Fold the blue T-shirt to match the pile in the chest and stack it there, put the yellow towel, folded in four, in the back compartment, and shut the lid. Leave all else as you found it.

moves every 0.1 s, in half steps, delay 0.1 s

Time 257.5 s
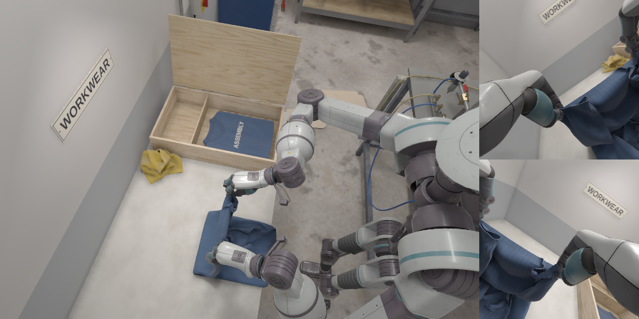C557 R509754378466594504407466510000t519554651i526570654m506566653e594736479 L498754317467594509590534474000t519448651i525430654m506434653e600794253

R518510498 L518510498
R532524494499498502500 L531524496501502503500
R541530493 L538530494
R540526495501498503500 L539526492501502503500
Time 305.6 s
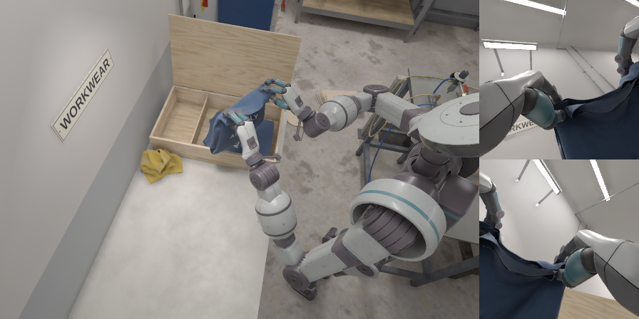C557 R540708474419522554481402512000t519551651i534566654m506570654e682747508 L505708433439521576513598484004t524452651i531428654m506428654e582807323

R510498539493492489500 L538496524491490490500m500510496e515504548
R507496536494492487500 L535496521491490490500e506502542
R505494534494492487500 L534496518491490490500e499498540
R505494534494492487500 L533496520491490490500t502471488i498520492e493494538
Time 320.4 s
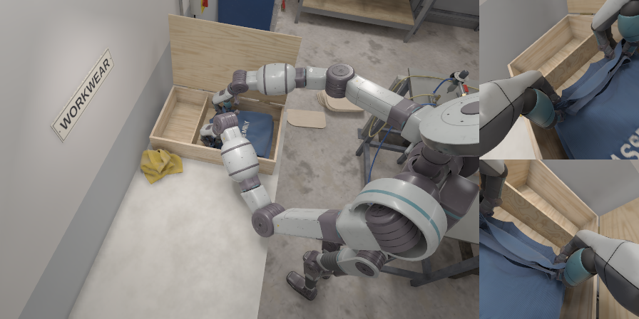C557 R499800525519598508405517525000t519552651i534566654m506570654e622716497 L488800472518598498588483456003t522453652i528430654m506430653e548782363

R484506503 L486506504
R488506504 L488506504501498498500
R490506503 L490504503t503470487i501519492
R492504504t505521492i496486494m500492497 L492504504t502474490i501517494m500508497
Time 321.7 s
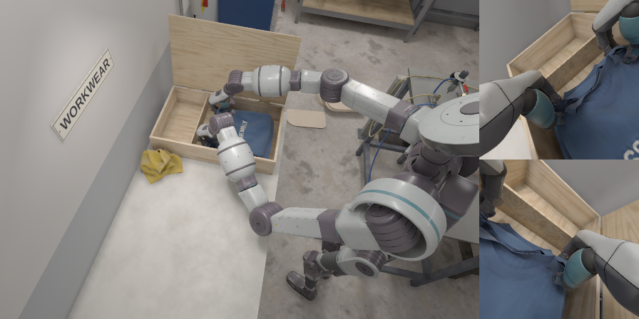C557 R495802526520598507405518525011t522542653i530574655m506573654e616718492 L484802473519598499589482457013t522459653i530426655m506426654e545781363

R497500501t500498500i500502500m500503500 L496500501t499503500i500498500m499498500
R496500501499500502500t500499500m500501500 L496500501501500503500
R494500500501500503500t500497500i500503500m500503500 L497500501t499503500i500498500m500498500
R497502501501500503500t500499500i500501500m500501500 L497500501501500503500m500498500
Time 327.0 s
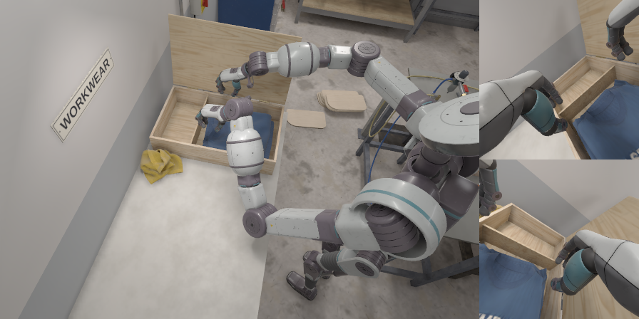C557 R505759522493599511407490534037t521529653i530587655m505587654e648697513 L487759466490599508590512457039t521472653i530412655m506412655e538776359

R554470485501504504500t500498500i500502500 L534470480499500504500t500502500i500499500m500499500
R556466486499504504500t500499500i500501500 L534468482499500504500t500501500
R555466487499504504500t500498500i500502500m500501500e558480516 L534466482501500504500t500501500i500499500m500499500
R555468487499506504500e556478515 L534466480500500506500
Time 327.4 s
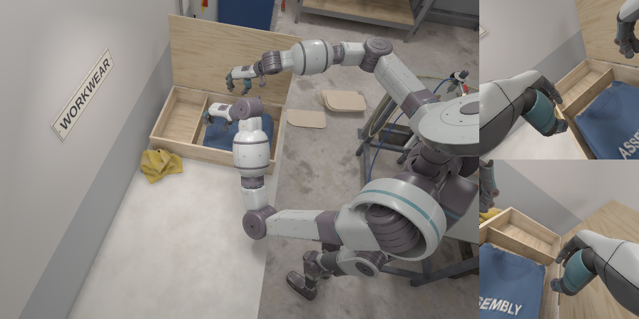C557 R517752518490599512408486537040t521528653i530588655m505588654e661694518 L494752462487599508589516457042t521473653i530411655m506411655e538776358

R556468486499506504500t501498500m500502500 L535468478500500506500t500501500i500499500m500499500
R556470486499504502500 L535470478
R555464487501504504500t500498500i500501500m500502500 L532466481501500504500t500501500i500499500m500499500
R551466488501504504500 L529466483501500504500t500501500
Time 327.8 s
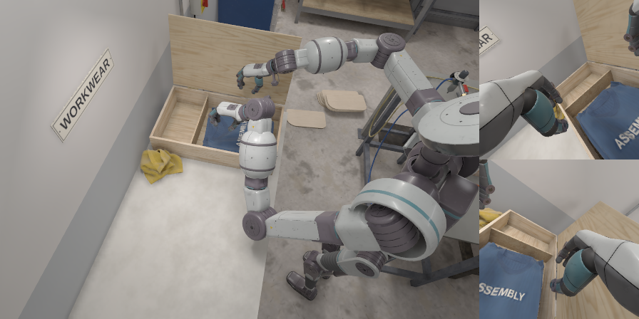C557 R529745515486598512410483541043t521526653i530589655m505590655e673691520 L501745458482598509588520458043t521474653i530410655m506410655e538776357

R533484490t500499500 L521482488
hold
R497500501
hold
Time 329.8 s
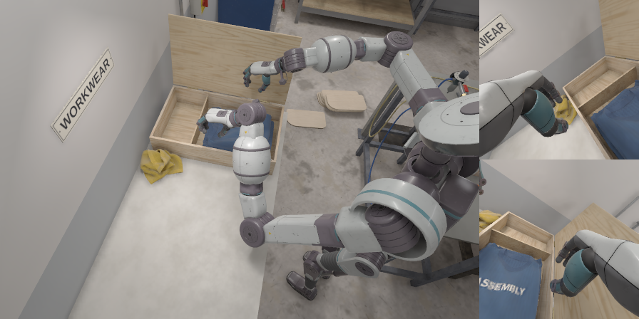C557 R533742514486598512411482542045t521525653i530590655m505591655e678690521 L485749448481598507593521471044t521474653i530409655m506410655e535776350

L443520474499488502500
L442520473499486502500
L442520473500486500500
L442520473500486500500
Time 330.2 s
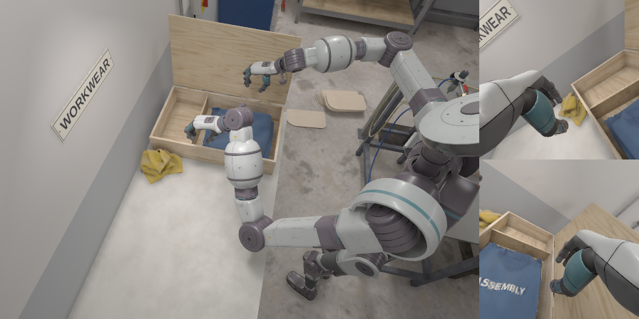C557 R533742514486598512411482542045t521525653i530590655m505591655e678691521 L472753442480598504596520480044t521474653i530409655m506410655e534776346

L442520473501488503500
L442520473501488503500
L442520473499486502500e489492483
L443520476499486502500
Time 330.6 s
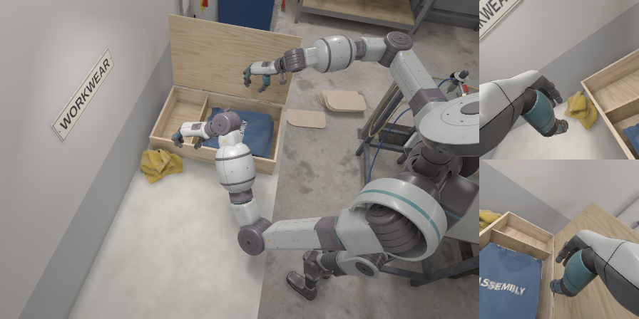C557 R534742514486598512411482542045t521525653i530590655m505591655e678691521 L459757436479598502597521489044t521474653i530409655m506410655e533775343

L442524478500486500500
L443530480501486496500
L443532482502484494500
L444536485502482494500
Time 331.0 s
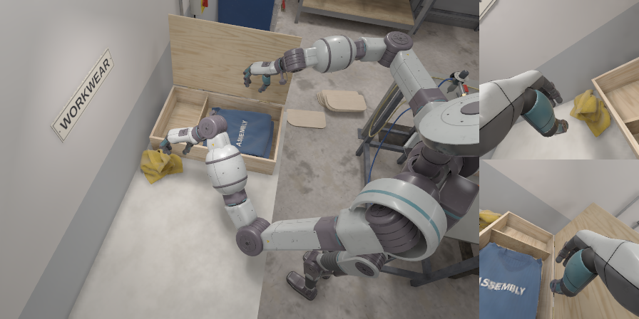C557 R533742514486598512411482542045t521525653i530590655m505591655e678690521 L447763432482598501598518500044t521474653i530409655m506410655e531773343

L445538487499482496500
L445536487499484496500
L445536487502484494500
L445538487502482494500
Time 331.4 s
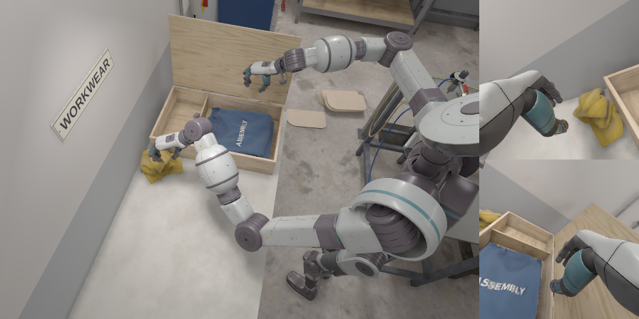C557 R533742514486598512411482542045t521525653i530590655m505591655e678690521 L435772429487599499598513513044t521474653i530409655m506410655e530771347

L445538487501482496500
L443536487501482496500e486478516
R500500500 L446538485502484494500
L447538488502484494500
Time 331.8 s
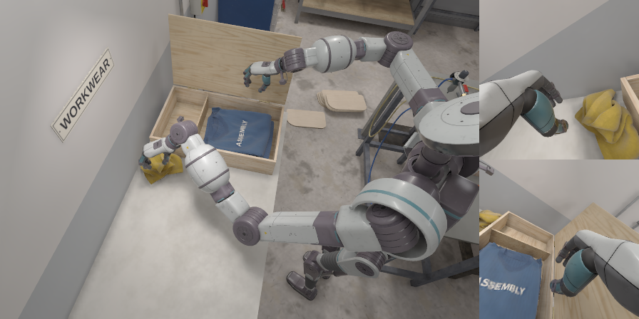C557 R534742514486598512411482542045t521525653i530590655m505591655e678691521 L425779427492600498597509524044t521474653i530409655m506410655e528768351

L453542490502484494500
L460544494501488496500
L465548496501490498500
L469552498501492498500
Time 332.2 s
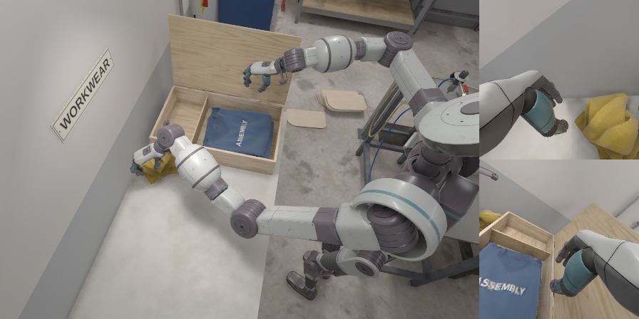C557 R533742514486598512411482542045t521525653i530590655m505591655e678690521 L415790425497600499594503535044t521474653i530409655m506410655e525762357

L473554499503492497500
L473552499503492497500
L477546500501494498500
L487524502
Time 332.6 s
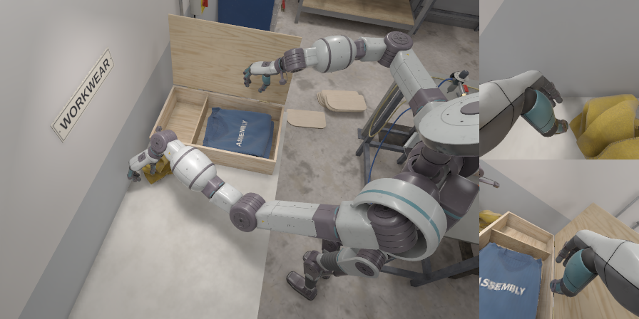C557 R533742514486598512411482542045t521525653i530590655m505591655e678691521 L409801425500600500592500540044t521474653i530409655m506410655e524757362

hold
hold
L502508501
L503520503502500501500
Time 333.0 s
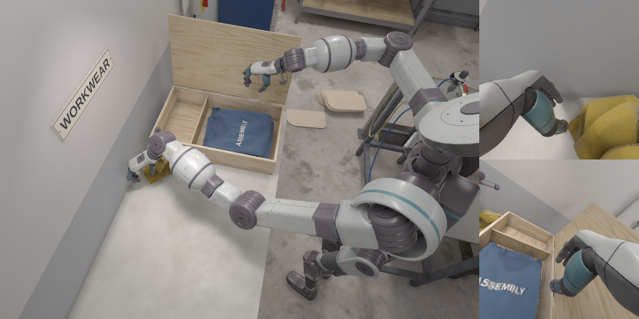C557 R534742514486598512411482542045t521525653i530590655m505591655e678690521 L409802425499600500592501540044t521474653i530409655m506410655e524757362

L504528508
L502524507
L502522507
L503524503500498500500
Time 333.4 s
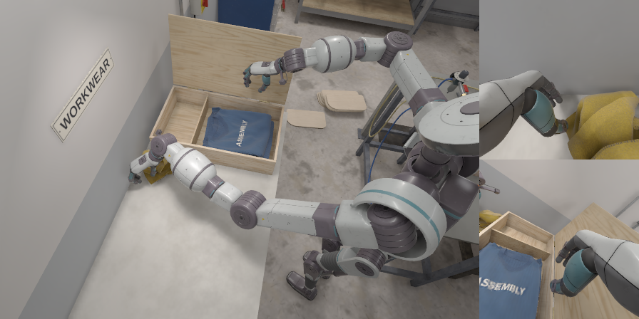C557 R533742514486598512411482542045t521525653i530590655m505591655e678690521 L410808427499600500592500540044t521474653i530409655m506410655e525758363

L501526503
L499526502
L501526503
L501526503
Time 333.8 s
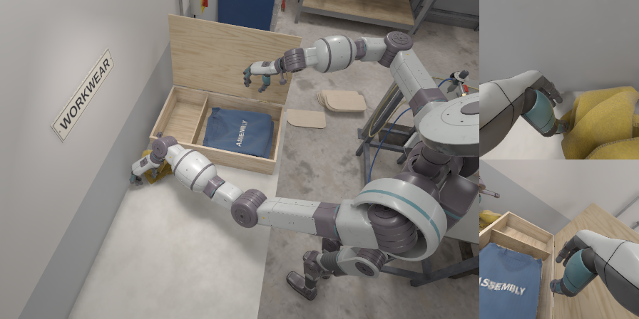C557 R533742514486598512411482542045t521525653i530590655m505591655e678690521 L410813427500600500591500541044t521474653i530409655m506410655e526758365

L499516502
L500504500
hold
hold
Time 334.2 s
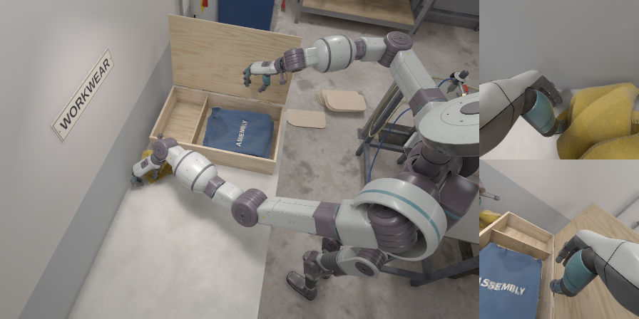C557 R533742514486598512411482542045t521525653i530590655m505591655e678690521 L410815428500600500591500541044t521474653i530409655m506410655e526759365

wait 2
L498502499t500501500
hold
L497500501
hold
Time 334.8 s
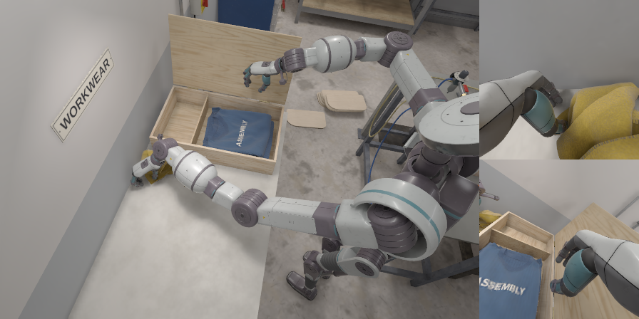C557 R533742514486598512411482542045t521525653i530590655m505591655e678691521 L410815427500600500591500541045t521475653i530409655m506410655e526758365

hold
hold
L500502500t500497500i500502500m500501500
L500504500t501494499i500505499m500502499
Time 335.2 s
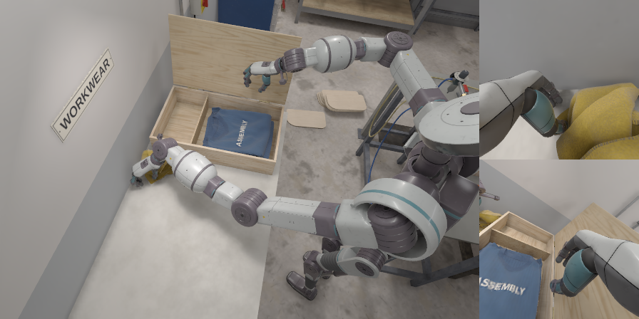C557 R533742514486598512411482542045t521525653i530590655m505591655e678691521 L410815428500600500591500541045t521475653i530410655m506410655e526758365

L500506500t500496500i500503500m500503500
L500506500t501493499i500505499m500503499
Lt500501500i500501500m500501500
L498504499t500501500
Lt500491498i500506499m500503499
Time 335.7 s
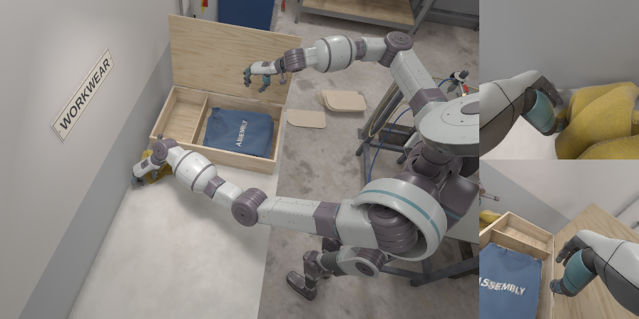C557 R534742514486598512411482542045t521525653i530590655m505591655e678691521 L410816428500600500591500541036t522470653i530415654m506413654e526758366

L500504500t500500501i500501500m500501500
Lt500498500i500501500
L498504499t501491498i500505499m500503500
Lt500500501i500500501m500502501
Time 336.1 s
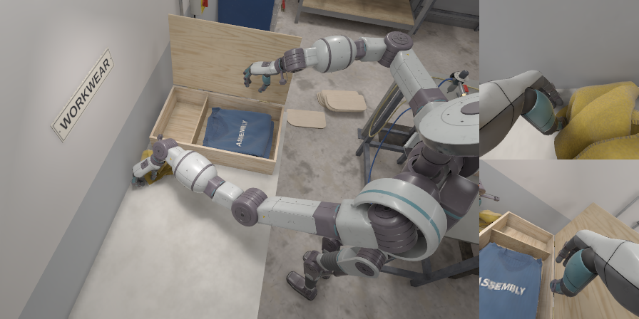C557 R534742514486598512411482542045t521525653i530590655m505591655e678691521 L410816428500600501591500541031t522467653i530417654m506414654e526758366

L500504500t500499500i499500500m500500501
L500504500t500492498i500504499m500502499
L500506500t499504501i500499500m500501500
Lt499504501m499500500
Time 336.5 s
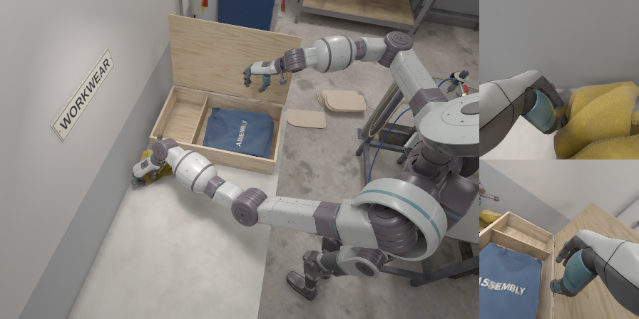C557 R534742514486598512411482542045t521525653i530590655m505591655e678691521 L410817428500600501591500541023t522462652i530421653m506417654e526758366

Lt500499500i500500501m500501500
Lt501490498i500508498m500504499
L500506500t502483496i500512497m501507498
Lt500502502i500499501m500501501
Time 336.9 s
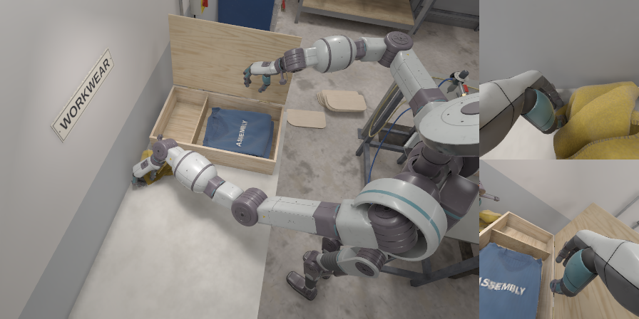C557 R534742514486598512411482542045t521525653i530590655m505591655e678691521 L410817428500600501591500541017t522459651i530424653m506419654e526758366

Lt500504501i500498501m500500501
Lt500496499i500504499m500503500
L500506500t501491497i500509497m500505498
L500506500
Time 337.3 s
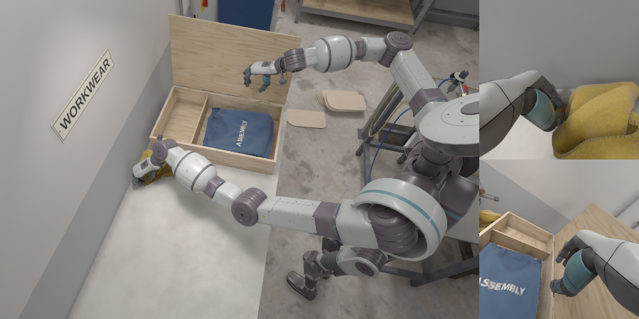C557 R534742514486598512411482542045t521525653i530590655m505591655e678691521 L410817428500600501591500541009t522454651i530427653m506422654e526758366

Lt500496500i500503500
Lt501491497i500506498m500503499
Lt501488496i500509497m500504499
Lt502481492i499513495m500507498
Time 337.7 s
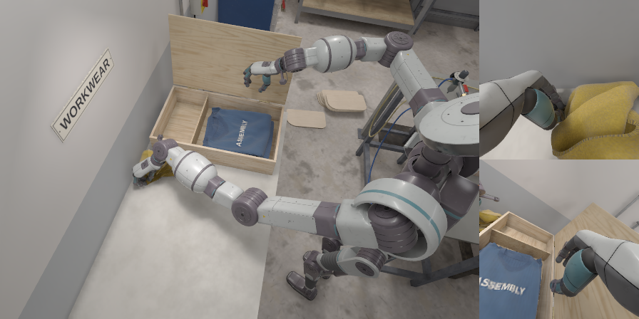C557 R534742514486598512411482542045t521525653i530590655m505591655e678690521 L410817428500600501591500541001t522449650i530430652m506426652e526758366

L500506500t502483493
Lt503480491i499516494m500506498
L501506498t503479491i500518493m501506498
Lt503478490m501506498
Lt503477490i500519493m501507498
hold
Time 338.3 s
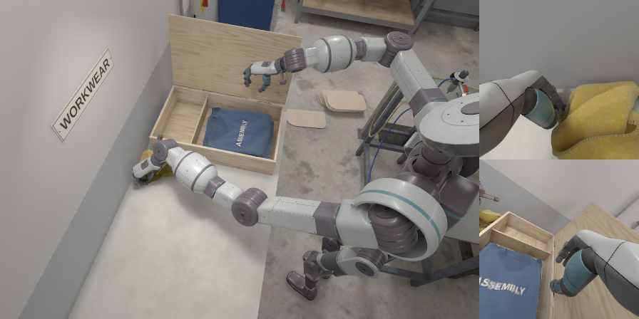C557 R534742514486598512411482542045t521525653i530590655m505591655e678691521 L410817427499600501591500541000t522445649i531431653m506429652e526758366

Lm500508497
Lt503481492i498517493m500509497
Lt504481491
Lt504480491i497517492
Lt504479490i496518492m501509496
hold
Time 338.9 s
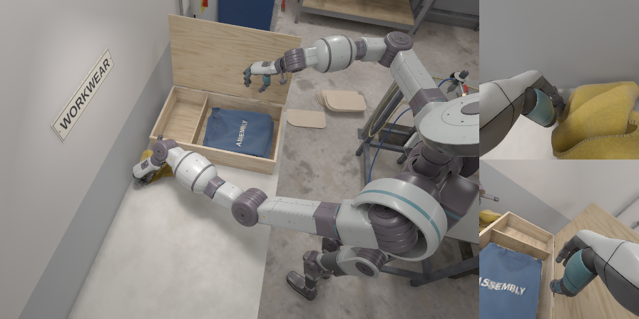C557 R534742514486598512411482542045t521525653i530590655m505591655e678691521 L410817428499600501591501541000t520442649i531434653m506431653e526758366

hold
hold
L501500490i500520491
L504492482m500509496
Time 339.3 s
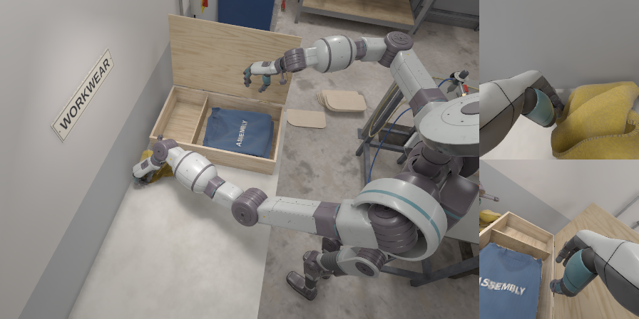C557 R534742514486598512411482542045t521525653i530590655m505591655e678691521 L410817427499600500591500541000t518443649i527433654m506431653e526759365

L504490476501502498500
L504486476
L508488471498504499500t508478490
L512494466497504501500m501508496
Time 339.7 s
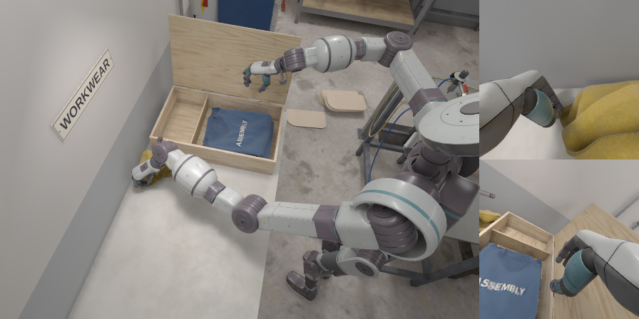C557 R533742514486598512411482542045t521525653i530590655m505591655e678690521 L411814421500600500592500539000t517443649i525433654m506433653e527763359

L512498464499504502500
L510500470t505508505i505501501m500500502
Lt505506504i505503501m500502501
L501500496t504505504m500503501
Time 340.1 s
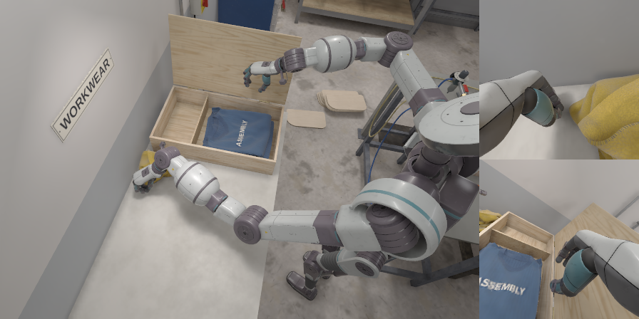C557 R533742514486598512411482542045t521525653i530590655m505591655e678690521 L413814415499600500593501538000t519447652i529433655m506432655e529768352

Lt503492498i500508497m500504498
R499500502 L500500500t503488496i499509496m500504498
L499498502500502500500t502491496i499507497m500502498
L499494504500506500500t502497499i500504499m500501500
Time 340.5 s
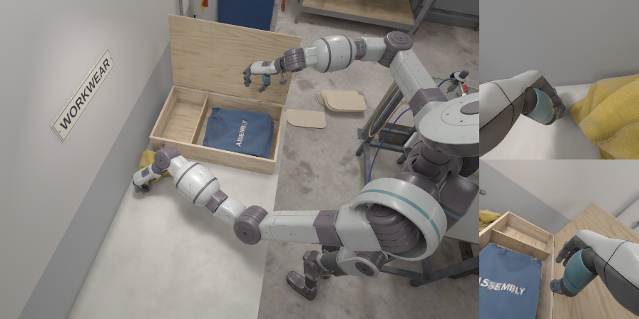C557 R533742514486598512411482542045t521525653i530590655m505591655e678690521 L412813416499600500593501537000t520446652i530435654m506435654e529768352

R501502498 L499492504500508500500t501506501i500496500m500496501
L499492504500510500500t501506501m500498501
L499492504501510498500t501508500i500495500m500495500
L499492504501508498500t501503500i500498500m500499500
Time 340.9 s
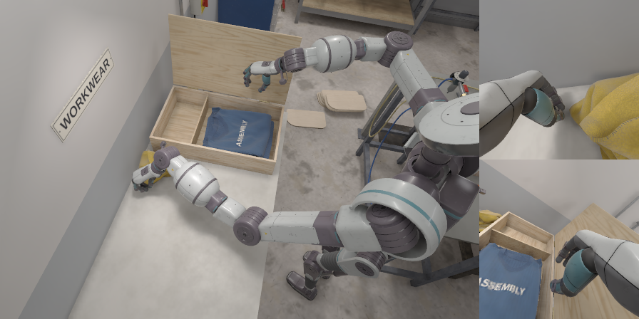C557 R533742514486598512411482542045t521525653i530590655m505591655e678690521 L412812416499600500595501531001t521453653i530431654m506432654e528768351

L496490505500508500500t500504500i500497500m500496500
L498490506500508500500t501501500i500499500
L499490504500510500500t500505500i500496500m500494500
L499492504501510498500t500501500i500499500m500498500
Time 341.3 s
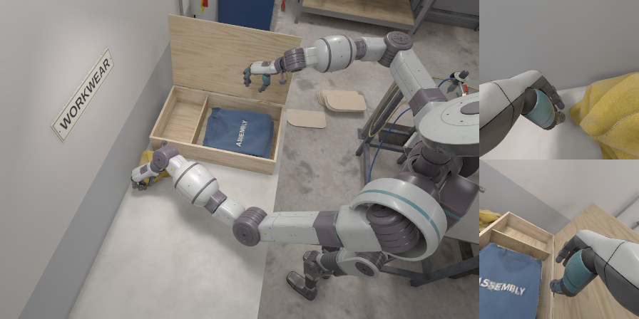C557 R533742514486598512411482542045t521525653i530590655m505591655e678690521 L412809418499600500597501524008t521456653i530428654m506428654e528768350

L498496506499508497500t500504500i500496500m500496500
L497498508500508500500t500501500i500498500m500499500
L499500510500510500500t500505500i500495500m500496500
L501502511500510500500t500502500i500499500m500499500
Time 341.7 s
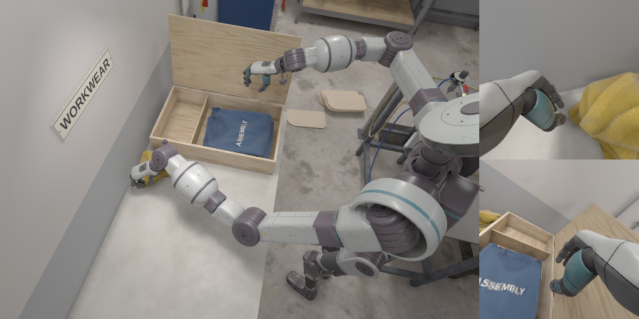C557 R533742514486598512411482542045t521525653i530590655m505591655e678690521 L411808419500600500598500519013t521459653i530425654m506425654e527767350

L501498511500510500500t500504500i500496500m500496500
L499500510500508500500t500501500i500499500m500498500
L499502510500508500500t500504500i500495500m500495500
L500502513500510500500t501502500i500499500m500499500
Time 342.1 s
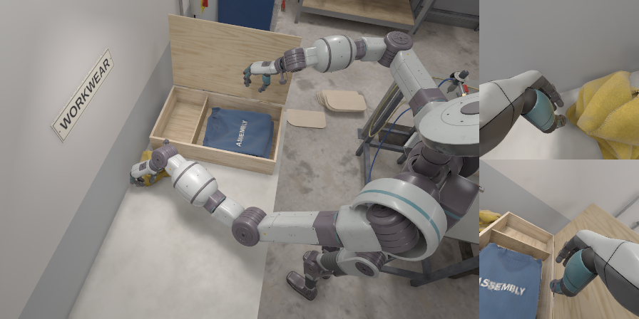C557 R533742514486598512411482542045t521525653i530590655m505591655e678690521 L411808421500600500599500512020t521462653i530422654m506421654e527767350

L501500511500510500500t501505500i500496500m500496500
L499498510502510501500t500502500i500499500m500499500
L499500510502510501500t500504500i500495500m500496500
L499502510500508500500t500501500i500498500m500499500
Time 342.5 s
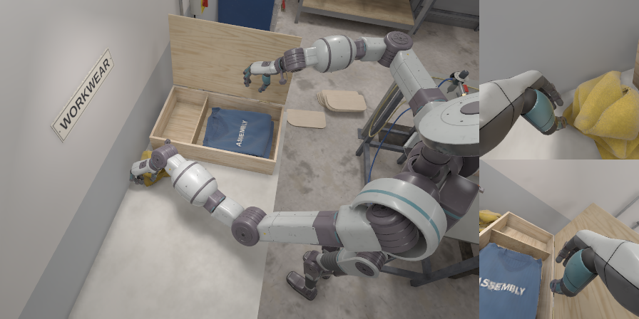C557 R533742514486598512411482542045t521525653i530590655m505591655e678690521 L411808424500600500600500504028t521467653i530418654m506418654e527766350

L499502510500508500500t500504500i500496500m500496500
L499502510500510500500t500507500i500494500m500493500
L500506506t500510500i500491500m500490500
L501510504t500510500i500490500m500490500
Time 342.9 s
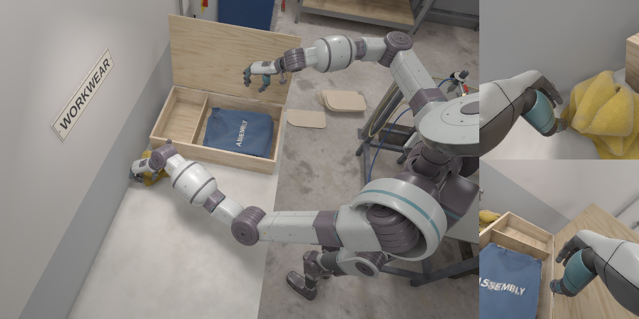C557 R533742514486598512411482542045t521525653i530590655m505591655e678690521 L411809426500600500600500498043t521473653i530410654m506410654e526766350

L501512503
L499514502
L499514502
L499514502
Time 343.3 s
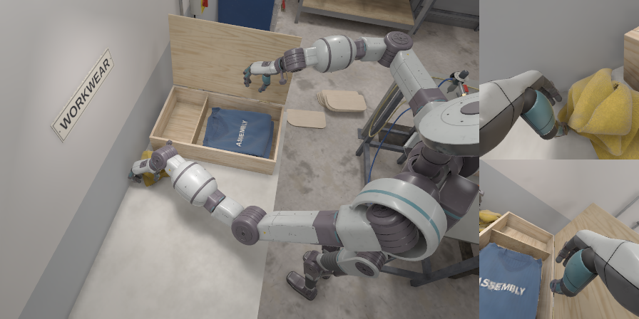C557 R533742514486598512411482542045t521525653i530590655m505591655e678690521 L411812426500600500600500498056t521480653i530404654m506404654e527766351

L501516503
L502516501
L500512500
hold
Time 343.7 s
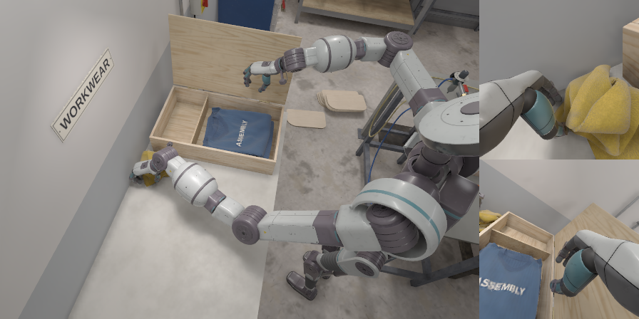C557 R533742514486598512411482542045t521525653i530590655m505591655e677690521 L411815426500600500600500498056t521480653i530404654m506404654e527766351

hold
hold
L501502503
L501504503501502498500
L501506504
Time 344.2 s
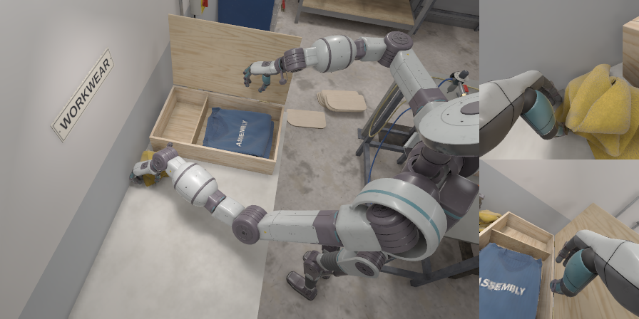C557 R533742514486598512411482542045t521525653i530590655m505591655e678690521 L411815427500600500600500497056t521480653i530404654m506404654e527766352

L501506504
hold
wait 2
L500502500t500499500
L500504500t501494500i500503500m500501500
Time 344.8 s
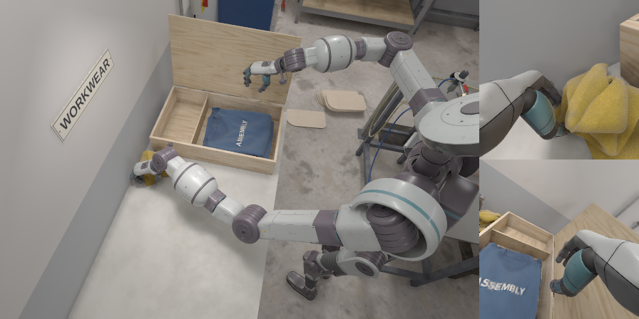C557 R533742514486598512411482542045t521525653i530590655m505591655e678690521 L411816427500600500600500497056t521480653i530404654m506404654e527766352

L500504500t500498500i500501500
L500504500
L500504500t501488498i500508499m500505499
L500504500t502476495i500516497m500509498
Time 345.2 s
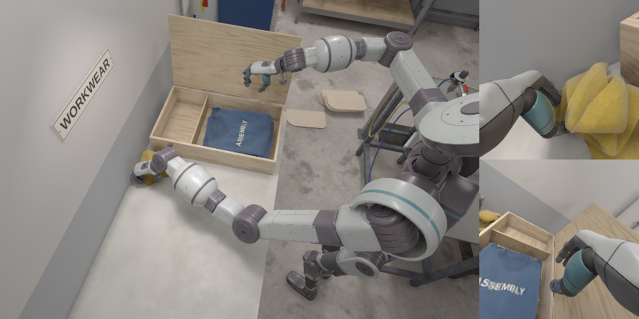C557 R533742514486598512411482542045t521525653i530590655m505591655e678690521 L411817427500600500600500497052t521477653i530405654m506405654e527766352

L500504500t502472494i499519497m500510498
L500504500t501483497i500512498m500508499
L500504500t500498501i500503500m500504500
L500504500t499505503i500499501m500502501
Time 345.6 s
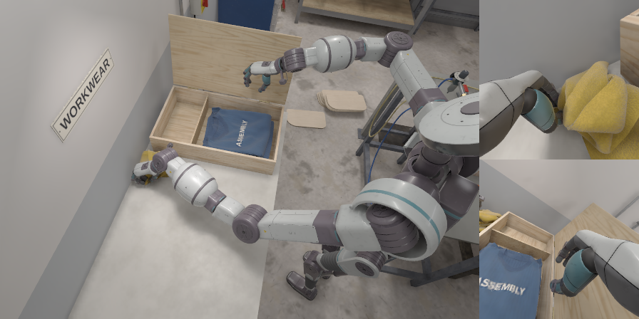C557 R533742514486598512411482542045t521525653i530590655m505591655e678690521 L411818427500600500600500497012t523452648i530423652m506416652e527766352

L500506500t499507502i500498501m500501501
Lt499507502i500498501m500501501
Lt499507502m500501501
Lt499507502i500498501
Lt499507502i500498501m500499500
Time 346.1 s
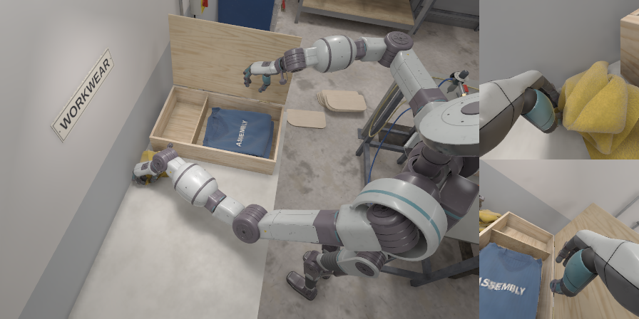C557 R534742514486598512411482542045t521525653i530590655m505591655e677690521 L411818427500600500600500497019t522457651i530419654m506417654e527766352

Lt499511502i500495501m500496500
Lt499515503i500492501m500493501
Lt499515502i500491500m500493500
Lt500515502i500493500m500496500
Lt500514501i500497500
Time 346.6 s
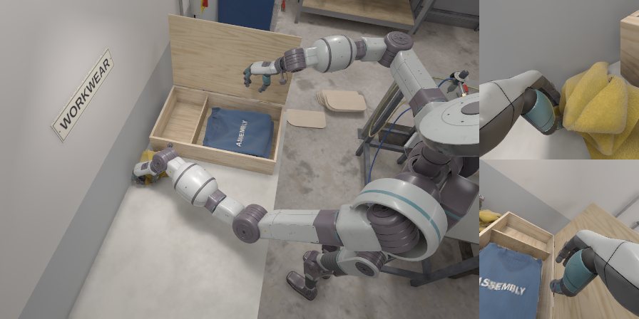C557 R534742514486598512411482542045t521525653i530590655m505591655e677690521 L411817427500600500600500497034t521466652i530412654m506411655e527766353

Lt500513501
L502506501t500511501
Lt500502501i500502500m500502500
Lt501492500i500504500
